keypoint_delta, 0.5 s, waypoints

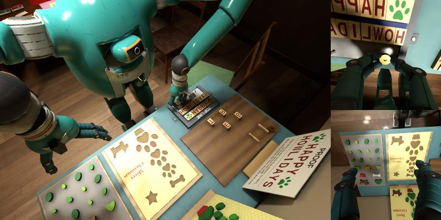R -233 399 127, 0 100 0, 78 0 63, 126, tips 0 -75 146, 12 74 147, -12 74 147. L 43 629 437, -1 100 1, -73 0 -69, 17, tips 0 18 146, 12 -17 147, -12 -16 147. Base. Camera 664, -2 85 53, 100 3 0

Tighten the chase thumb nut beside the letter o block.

R500500500 L500500501507499533496499467t500492497i500507498m500506498 B500500500
